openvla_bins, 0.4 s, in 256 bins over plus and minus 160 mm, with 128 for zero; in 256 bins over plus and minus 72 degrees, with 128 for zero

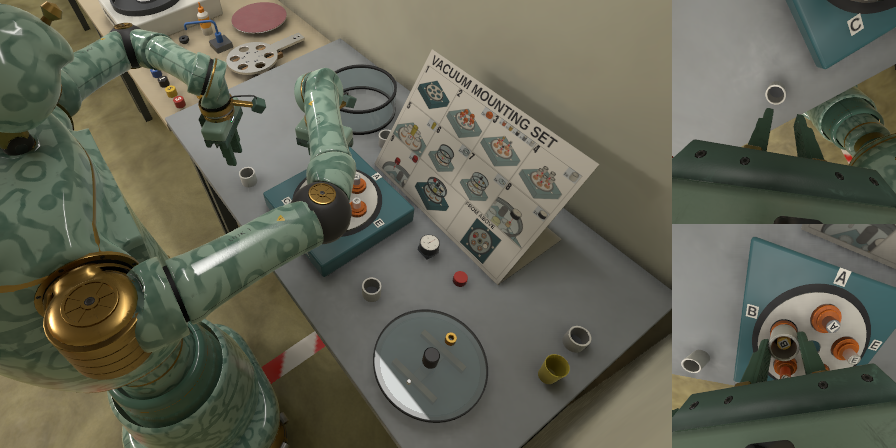R -18 -125 1011, 7 58 81, 90 32 -30, 37. L -233 -159 1029, 6 58 81, -18 81 -56, 30. Base. Camera 842, -6 -58 -81

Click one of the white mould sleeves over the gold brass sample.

128 131 131 128 128 128 61 128 128 128 128 128 128 70 128 128 128
